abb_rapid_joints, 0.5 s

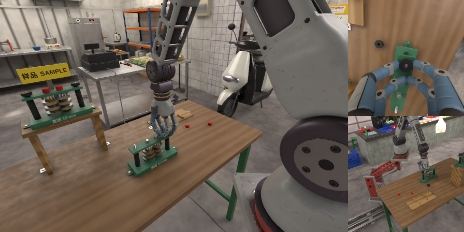R joints 48 31 119 1 29 167, 576 -351 121, 0 1 -100, -82 58 0, 25, tips 18 -20 146, 18 21 147, -18 8 143, -18 -6 142. Torso joints 460. Base. Camera 501 223 516, 5 -87 -49, -100 -5 -2
MoveAbsJ [48.0,31.5,119.2,0.7,29.4,166.7], vmax, fine, tool0;
g_MoveTo 25.4;
Set_thumb [18.4,-20.3,146.2];
Set_index [18.4,21.1,146.8];
Set_middle [-18.4,7.8,142.9];
Set_ring [-18.4,-6.3,142.3];
Set_torso [459.9];
Set_base [0.0,0.0,0.0];

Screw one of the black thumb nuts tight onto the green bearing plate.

MoveAbsJ [48.3,30.1,120.4,0.4,29.8,135.9], vmax, fine, tool0;
g_MoveTo 34.7;
Set_thumb [18.4,-25.8,146.5];
Set_index [18.4,26.2,146.9];
Set_middle [-18.4,15.3,143.9];
Set_ring [-18.4,-13.7,143.3];
